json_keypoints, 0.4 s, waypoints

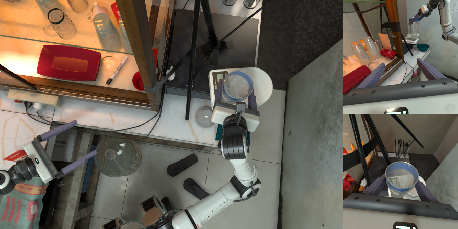R 349 -666 305, 60 -56 -57, -70 -72 -4, 92. L 464 -146 251, 9 -93 -36, -100 -9 0, 114. Camera 225 -353 1136, 18 -10 -98, -50 -87 0
{"right": {"points": [276.7, -599.0, 373.0, 388.1, -626.1, 307.0, 310.3, -706.0, 302.9]}, "left": {"points": [453.7, -34.5, 294.9, 397.6, -152.2, 251.3, 530.8, -139.5, 251.1]}}

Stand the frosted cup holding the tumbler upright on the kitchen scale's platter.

{"right": {"points": [285.5, -686.6, 373.7, 388.8, -733.3, 306.3, 301.0, -798.6, 305.9]}, "left": {"points": [453.6, -34.3, 294.8, 397.6, -152.0, 251.3, 530.8, -139.3, 251.1]}}
